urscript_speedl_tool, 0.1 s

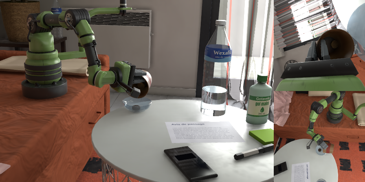R 15 304 1115, 77 11 62, -17 99 3, 13. Camera 870, 0 31 95, 100 -1 0

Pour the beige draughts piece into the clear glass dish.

speedl(in_tool([0.020, 0.010, -0.036, 0.49, -0.02, 0.27]), a=5)
rq_move(254)
